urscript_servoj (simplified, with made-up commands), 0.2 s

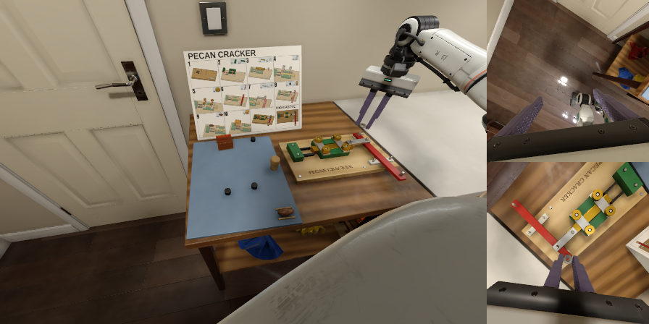R joints 82 79 -69 60 -98 101 51, 398 -662 90, 0 1 -100, 94 33 0, 23. L joints 145 73 -123 118 113 -102 62, 347 349 190, 0 0 -100, 33 -94 0, 128. Torso joints 325. Base. Head -29 46. Camera 140 -40 445, 61 -34 -72, -49 -87 0
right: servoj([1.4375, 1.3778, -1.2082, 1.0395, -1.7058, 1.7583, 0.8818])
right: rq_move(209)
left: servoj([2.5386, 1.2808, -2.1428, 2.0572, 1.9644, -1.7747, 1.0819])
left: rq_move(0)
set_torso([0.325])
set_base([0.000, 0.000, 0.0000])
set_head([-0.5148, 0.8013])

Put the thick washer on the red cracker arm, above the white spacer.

right: servoj([1.4247, 1.3773, -1.2215, 1.0240, -1.7044, 1.7297, 0.8668])
right: rq_move(237)
set_base([0.000, 0.000, -0.0001])
